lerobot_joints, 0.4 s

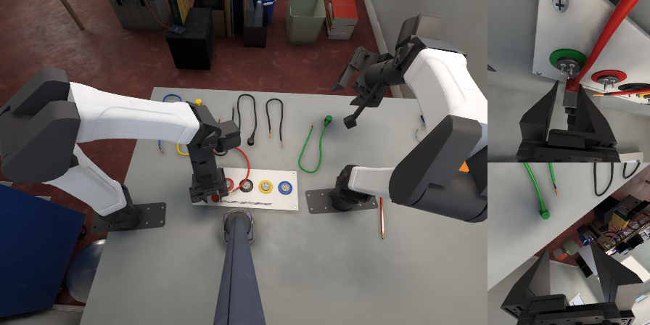R joints -21 -25 128 44 70 13, 321 -325 135, 61 14 -78, 32 85 41, 75. L joints 66 5 126 63 53 -111, 91 65 21, -63 -8 -78, 14 -99 -1, 36. Camera -99 -5 624, 43 -4 -90, -8 -100 0
{"right_j1.pos": -20.7, "right_j2.pos": -25.0, "right_j3.pos": 127.5, "right_j4.pos": 43.7, "right_j5.pos": 69.6, "right_j6.pos": 13.2, "right_grip.pos": 100, "left_j1.pos": 65.5, "left_j2.pos": 5.0, "left_j3.pos": 126.1, "left_j4.pos": 62.6, "left_j5.pos": 53.0, "left_j6.pos": -111.0, "left_grip.pos": 48}

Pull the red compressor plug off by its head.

{"right_j1.pos": -20.7, "right_j2.pos": -25.0, "right_j3.pos": 127.5, "right_j4.pos": 43.7, "right_j5.pos": 69.6, "right_j6.pos": 13.2, "right_grip.pos": 100, "left_j1.pos": 65.6, "left_j2.pos": -0.1, "left_j3.pos": 123.5, "left_j4.pos": 69.5, "left_j5.pos": 53.0, "left_j6.pos": -109.4, "left_grip.pos": 71}
